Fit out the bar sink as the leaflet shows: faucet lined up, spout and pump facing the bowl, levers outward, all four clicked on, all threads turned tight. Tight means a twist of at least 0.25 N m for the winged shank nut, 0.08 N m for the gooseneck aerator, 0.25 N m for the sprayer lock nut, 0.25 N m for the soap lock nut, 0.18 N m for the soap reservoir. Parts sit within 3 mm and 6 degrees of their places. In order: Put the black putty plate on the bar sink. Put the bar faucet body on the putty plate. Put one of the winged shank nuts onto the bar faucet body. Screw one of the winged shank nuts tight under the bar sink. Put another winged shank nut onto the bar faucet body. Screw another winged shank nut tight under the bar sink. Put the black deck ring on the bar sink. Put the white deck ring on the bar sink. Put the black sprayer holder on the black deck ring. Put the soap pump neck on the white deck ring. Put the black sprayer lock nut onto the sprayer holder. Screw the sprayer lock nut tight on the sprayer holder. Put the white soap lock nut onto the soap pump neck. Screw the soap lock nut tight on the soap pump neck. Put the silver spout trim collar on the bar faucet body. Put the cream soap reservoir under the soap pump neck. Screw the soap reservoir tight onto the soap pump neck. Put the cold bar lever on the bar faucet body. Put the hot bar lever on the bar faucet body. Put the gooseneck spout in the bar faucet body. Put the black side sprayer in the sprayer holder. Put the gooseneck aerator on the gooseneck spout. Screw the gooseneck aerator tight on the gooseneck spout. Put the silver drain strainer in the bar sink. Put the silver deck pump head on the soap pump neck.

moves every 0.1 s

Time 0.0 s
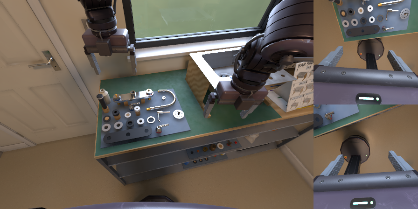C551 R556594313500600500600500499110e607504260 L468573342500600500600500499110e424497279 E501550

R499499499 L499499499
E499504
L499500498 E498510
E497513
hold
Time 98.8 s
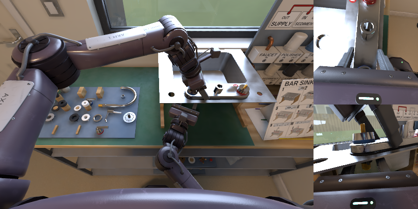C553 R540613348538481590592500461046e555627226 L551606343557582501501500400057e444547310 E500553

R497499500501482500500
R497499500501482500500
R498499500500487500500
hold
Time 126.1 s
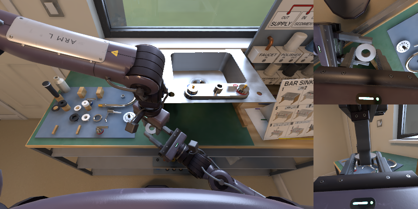C553 R494617309421481558559500581048e608608224 L497618308500600500420500560048e428523301 E500553

hold
hold
hold
hold
hold
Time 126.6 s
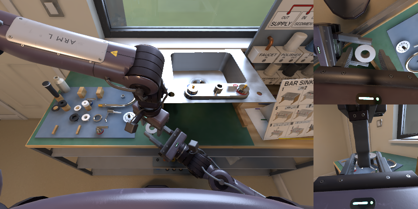C553 R495617309421481558559500581048e608608224 L497618307500600500420500559063e427523301 E500553

L500496499
L500490499
L499483499e499489494
L499477499e499479489
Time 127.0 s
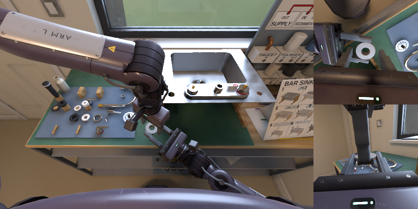C553 R495617309421481558559500581048e608608224 L497614307500600500420500560063e427520300 E500553

L499476499e500479488
L499480498
L499488499
L500495500
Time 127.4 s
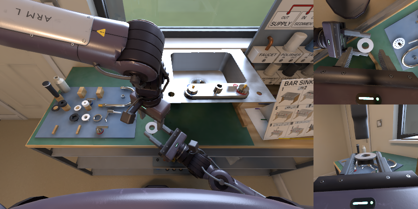C553 R495617309421481558559500581048e608608224 L497606308500600501420500559063e426514296 E500553

hold
hold
L499500498
R503500500500502500500
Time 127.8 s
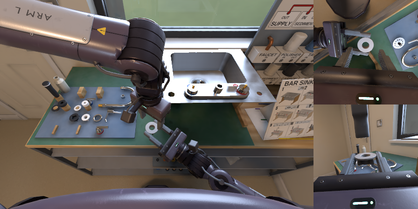C553 R495617309421481558559500581048e608608224 L497605308500600500420500560063e426514296 E500553

R509500502500505500500
R518500504500508500500
R527500506500511500500
R534500508500514500500
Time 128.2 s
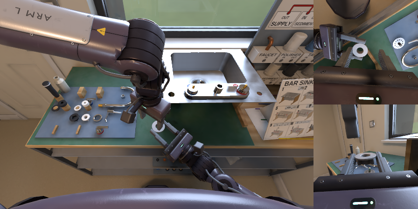C553 R501617311426481565566500575048e610605220 L497605307500600500420500560063e426514296 E500553

R538501509500517500500
R540501510500518500500
R540500510501518500500
R541500509501518500500
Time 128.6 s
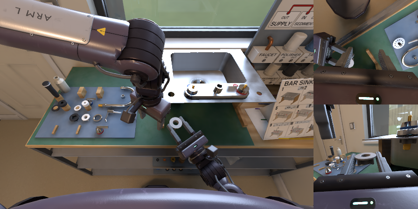C553 R518617316445482581583500556048e610601212 L497605308500600500420500560063e426514296 E500553

R541501509500518500500
R541501509500518500500e494500488
R541501509500518500500e493501490
R542501508500518500500
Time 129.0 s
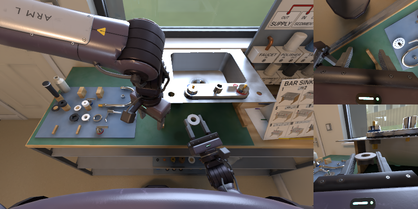C553 R539618321471481594596499529048e608600206 L497605308500600500420500559063e426514296 E500553

R542501507500519500500
R542501508500519500500
R541501507500518500500
R541500507500517500500
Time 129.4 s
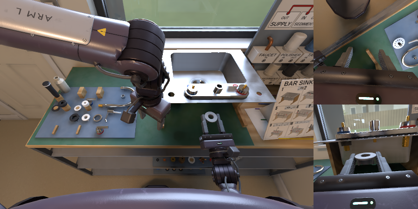C553 R556619324495481598600499505048e603603202 L497606308500600500420500559063e426514296 E500553

R541500507500518500500
R540500506500517500500
R536500505500516500500
R530500503500513500500e490511504
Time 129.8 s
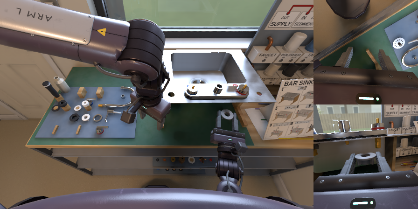C553 R576620328523482596597499476048e596607201 L497606308500600500420500560063e426514296 E500553

R522500502500510500500e494508505
R513500501499506500500e495505503
R505499500
hold
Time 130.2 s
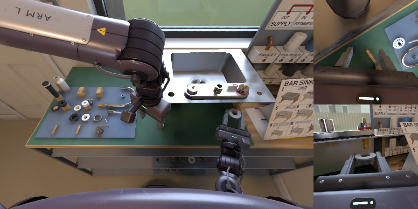C553 R583620329532482593594499467048e594609201 L497605308500600500420500560063e426514296 E500553

hold
hold
R500500504
R503501510501500499500
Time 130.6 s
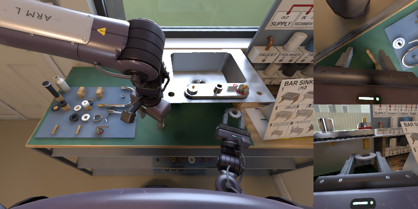C553 R583620330532482593594499467048e594610202 L497605308500600500420500560063e426514296 E500553

R506502517
R507503521
R508503523
R508501523
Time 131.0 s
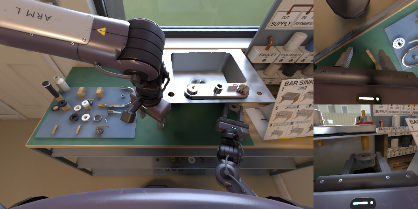C553 R587621340532481593594499467048e594613209 L497605308500600500420500559063e426514296 E500553

R506498519500500500500
R504496514
R502494508
R501492503
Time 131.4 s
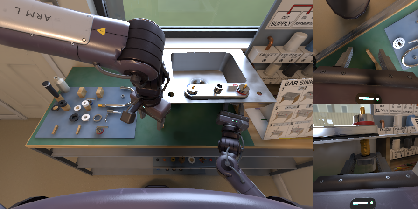C553 R589620346532481593594499467048e594615214 L497605307500600500420500560063e426514296 E500553

R500493500
R499495499
R499497499
hold
hold
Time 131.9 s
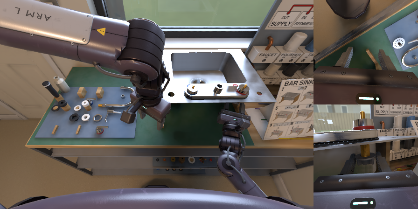C553 R589618346532481593594499467048e594615214 L497605307500600500420500560063e426514296 E500553

R499495499
R499492499
R498494499500494500500
R497496499501487499500
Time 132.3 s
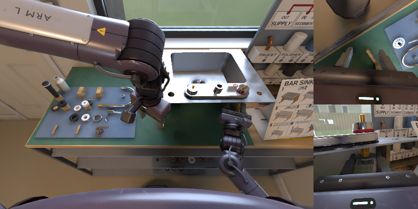C553 R589617346529482594596499470048e596613213 L497605307500600500420500559063e426514296 E500553

R497496499501484499500
R497496499501484500500e530475501
R496496499501484500500
R496496499501484500500
